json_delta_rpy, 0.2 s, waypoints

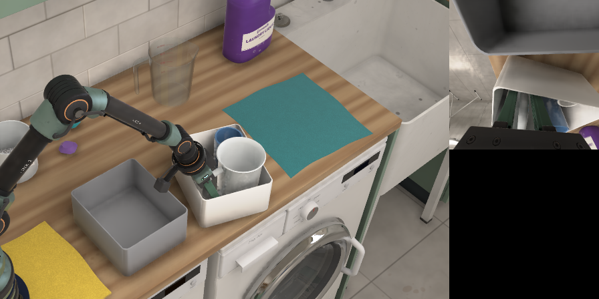R 326 -421 62, 25 -32 -92, 79 61 0, 24. Camera -771 -424 1332, 70 -1 -72, 6 -100 7

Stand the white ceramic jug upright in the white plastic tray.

{"arm": {"position": {"x": -7.6, "y": 9.7, "z": 38.6}}}
